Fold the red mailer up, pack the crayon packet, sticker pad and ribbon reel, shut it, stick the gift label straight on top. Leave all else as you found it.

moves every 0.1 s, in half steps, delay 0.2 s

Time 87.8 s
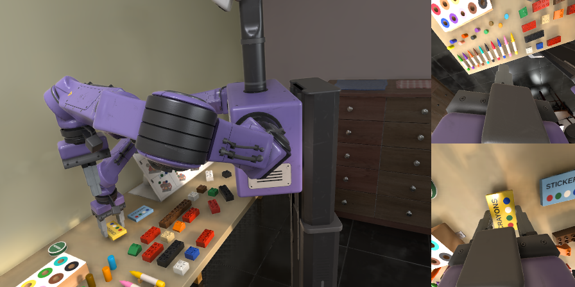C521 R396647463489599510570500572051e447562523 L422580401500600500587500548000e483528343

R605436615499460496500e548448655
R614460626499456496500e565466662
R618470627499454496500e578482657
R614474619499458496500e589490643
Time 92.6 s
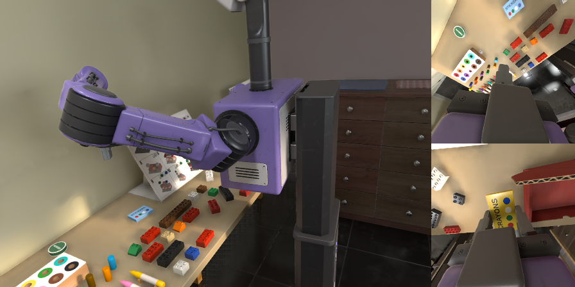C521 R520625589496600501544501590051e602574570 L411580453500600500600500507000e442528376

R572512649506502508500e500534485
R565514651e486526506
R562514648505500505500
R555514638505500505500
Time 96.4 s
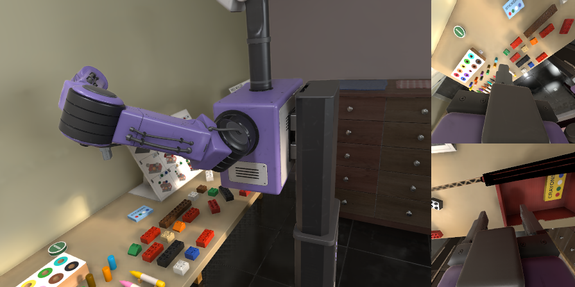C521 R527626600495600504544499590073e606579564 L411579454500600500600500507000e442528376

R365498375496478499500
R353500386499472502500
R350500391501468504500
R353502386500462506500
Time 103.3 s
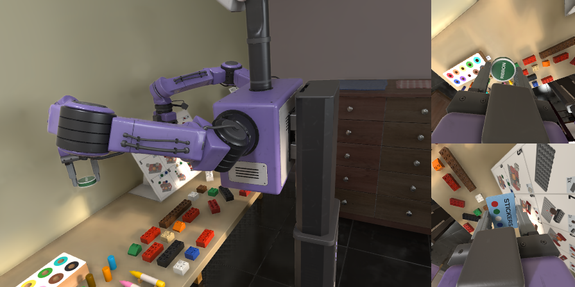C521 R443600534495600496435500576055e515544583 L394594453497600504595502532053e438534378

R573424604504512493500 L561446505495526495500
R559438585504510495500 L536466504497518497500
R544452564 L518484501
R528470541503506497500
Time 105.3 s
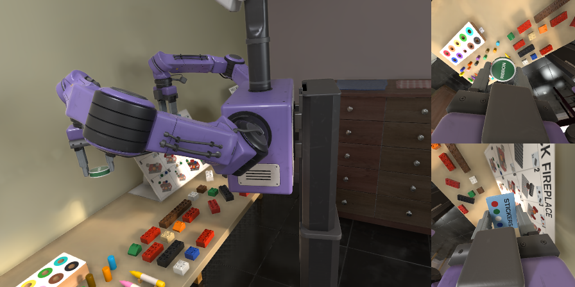C521 R442579544500600500427500568055e515539588 L414579427500600500596500528053e459528359

B500500577
B500500580
B500500582
B500500583
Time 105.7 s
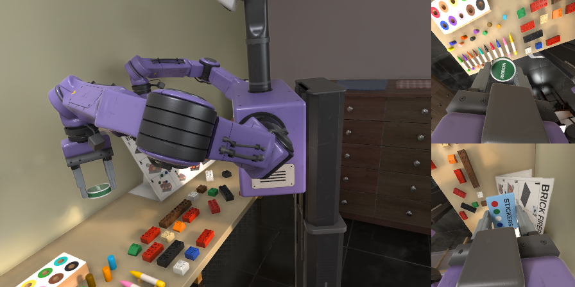C521 R426579520500600500414500551055e488539580 L424580400500600500587500549053e482528345

B500500584
B500500583
B500500582
B500500579
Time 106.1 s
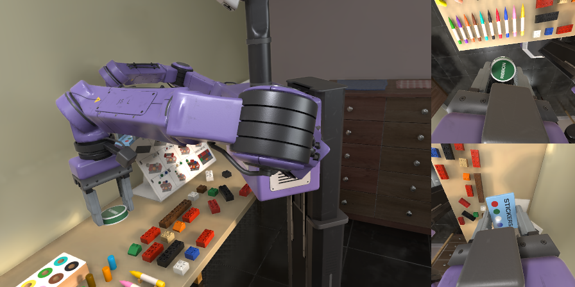C521 R414579490500600500404500528055e460539564 L442580373500600500572500569053e512528334

B500500576
B500500571
B500500565
B500500559
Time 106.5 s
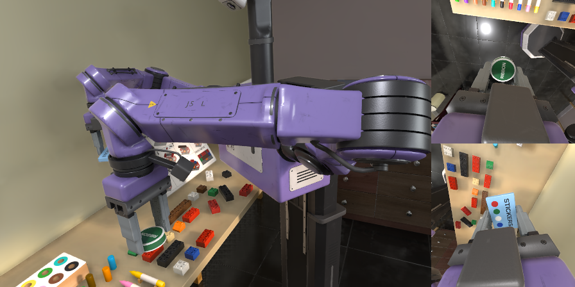C521 R410579460500600500400500505055e437539542 L465580353500600500554500584053e542528331

B500500553
L499498502 B500500546
R499500502 B500500538
B500500530
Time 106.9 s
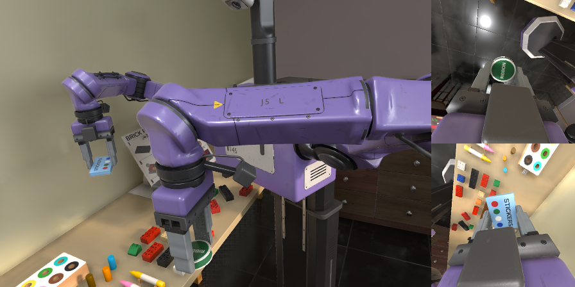C521 R412579438500600500401500488055e424539522 L484580342500600500539500592053e565528334

B500500522
R499500504 L498500501 B500500513
L498500501500502500500
B496500500
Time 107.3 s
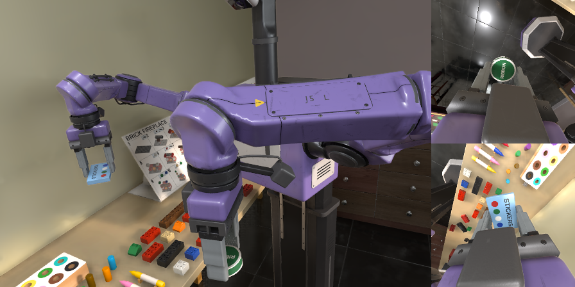C521 R414579428500600500402500480055e418539511 L494579338500600500531500595053e577528337

B489500499
L501498502 B481500499
B474500499
B467500500
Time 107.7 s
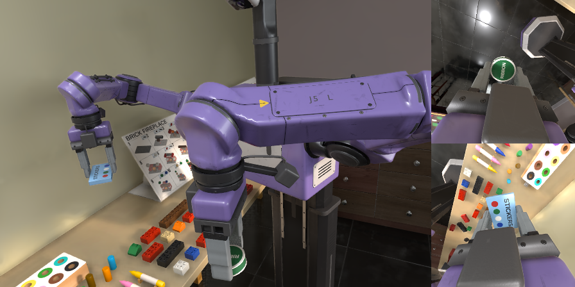C521 R416580429500600500402500479055e419539512 L496580340500600500532500595053e579528339

B461500500
B455500500
B449500500
B444500500
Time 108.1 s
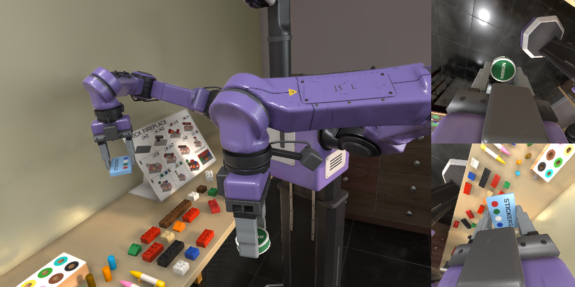C521 R427580440500600500402500479055e429539521 L507580350500600500532500595053e589528348

B440500500
B436500500
B432500500
B430500501
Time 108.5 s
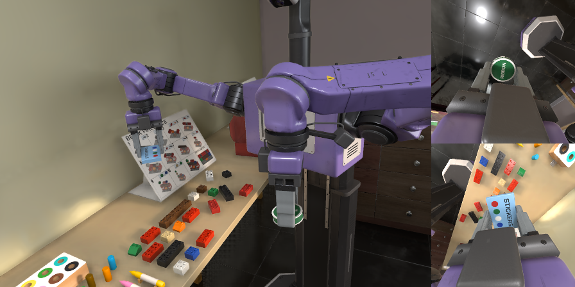C521 R446579456500600500402500479055e447539536 L525580366500600500532500595053e607528363

B428500501
B427500500
B427500500
B427500500
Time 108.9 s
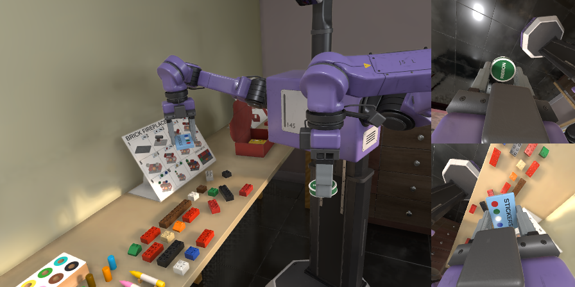C521 R469579476500600500402500479055e469539556 L548580386500600500532500595053e629528383

B428500500
B429500500
B432500501
B435500501
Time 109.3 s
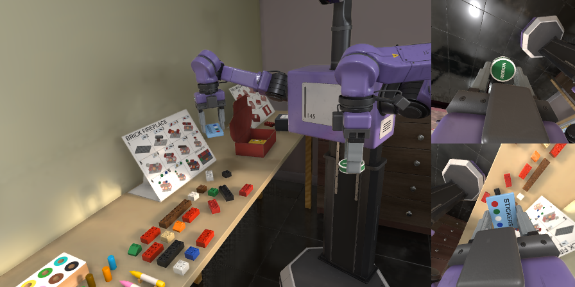C521 R492579497500600500402500479055e493539577 L572579407500600500532500595053e653528404

B439500500
B443500500
B448500500
B454500500
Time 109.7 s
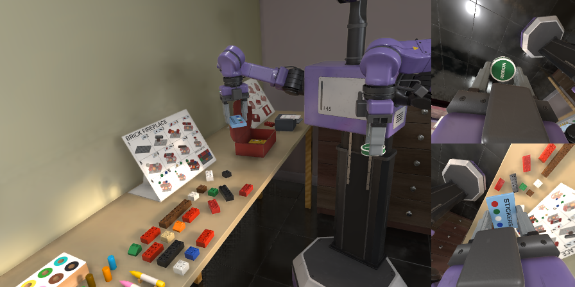C521 R513579515500600500402500479055e514539596 L593579426500600500532500595053e674528423

B460500500
B466500500
B472500500
B480500500
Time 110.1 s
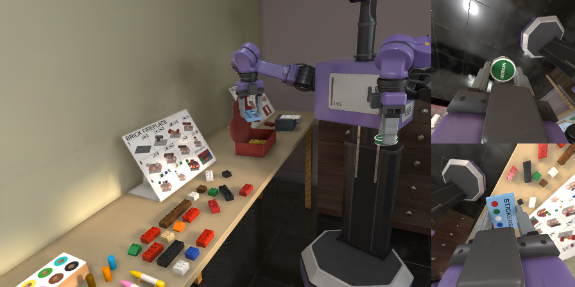C521 R527579528500600500402500479055e529539609 L607579438500600500532500595053e689528437

B487500500
B494500500
B499500497
B501500491
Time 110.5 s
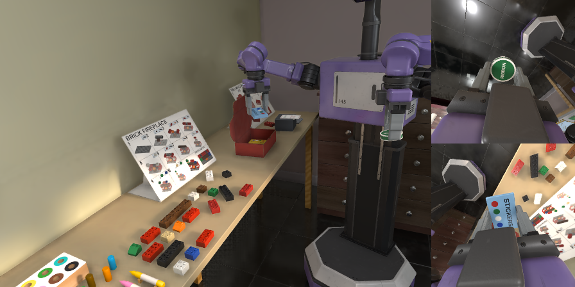C521 R533579533500600500402500479055e536539615 L613579444500600500532500595053e696528443

B500500482
B500500473
R500498506 L501498504 B500500464
R499498504500502500500 L499498504 B500500457
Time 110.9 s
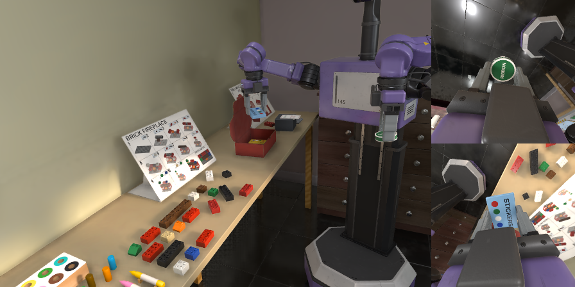C521 R532580537500600500402500482055e537539619 L608580445500600500535500594053e693528442

B500500450
R499500502 L498500501 B500500444
B500500438
B500500432
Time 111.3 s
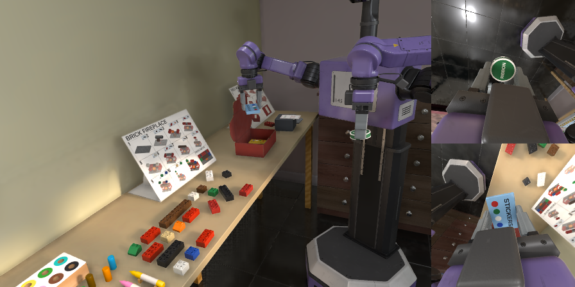C521 R529579555500600500400500497055e545539633 L593580453500600500547500588053e678528439

B500500428
L499500502 B500500424
B500500421
B500500418
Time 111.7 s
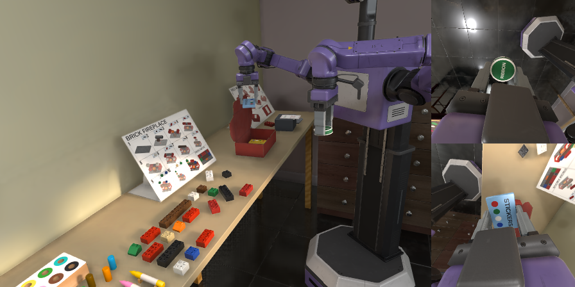C521 R530579581500600500401500517055e561539654 L571579469500600500564500577053e653527437

R501500502 B500500416
B500500416
B500500416
L500498500 B500500417
